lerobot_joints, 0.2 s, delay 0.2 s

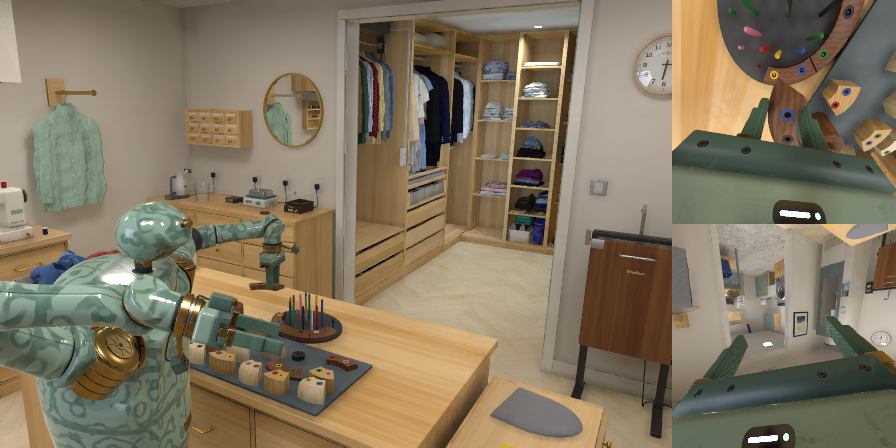R joints 53 140 -21 143 83 -22 56, 400 -354 1296, 96 6 -29, -12 97 -21, 110. L joints 85 103 -74 87 -125 115 -75, 298 660 1019, 0 0 -100, -36 -93 0, 42. Torso joints 311. Base. Camera 481 -1134 1671, 2 97 -23, 100 -2 1
{"right_j1.pos": 53.3, "right_j2.pos": 140.5, "right_j3.pos": -20.7, "right_j4.pos": 143.3, "right_j5.pos": 82.8, "right_j6.pos": -21.9, "right_j7.pos": 56.5, "right_grip.pos": 100, "left_j1.pos": 85.0, "left_j2.pos": 103.1, "left_j3.pos": -73.8, "left_j4.pos": 86.6, "left_j5.pos": -125.4, "left_j6.pos": 114.5, "left_j7.pos": -75.2, "left_grip.pos": 38, "t1.pos": 310.8, "forward.pos": 0.0, "left.pos": 0.0, "turn_left.pos": 0.0}

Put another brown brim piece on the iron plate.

{"right_j1.pos": 52.9, "right_j2.pos": 140.1, "right_j3.pos": -20.7, "right_j4.pos": 143.1, "right_j5.pos": 82.4, "right_j6.pos": -22.1, "right_j7.pos": 56.8, "right_grip.pos": 100, "left_j1.pos": 84.9, "left_j2.pos": 102.9, "left_j3.pos": -73.7, "left_j4.pos": 86.5, "left_j5.pos": -125.6, "left_j6.pos": 114.7, "left_j7.pos": -75.1, "left_grip.pos": 27, "t1.pos": 310.8, "forward.pos": -53.5, "left.pos": 42.9, "turn_left.pos": -7.9}
